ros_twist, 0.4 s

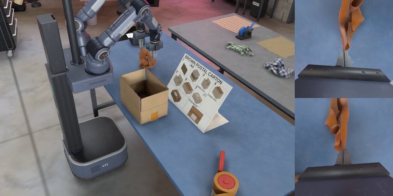R 506 -93 116, 0 0 -100, 100 1 0, 2. L 506 118 117, 1 0 -100, -100 0 -1, 2. Base. Camera -367 -1591 1083, 38 69 -61, 88 -47 1

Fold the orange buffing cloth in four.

right_twist: {linear: {x: -0.040, y: -0.004, z: 0.094}, angular: {x: 0.00, y: 0.00, z: 0.00}}
right_gripper: {position: 0.004}
left_twist: {linear: {x: -0.041, y: 0.004, z: 0.094}, angular: {x: 0.00, y: 0.00, z: 0.00}}
left_gripper: {position: 0.004}
cmd_vel: {linear: {x: 0.000, y: 0.000}, angular: {z: 0.000}}
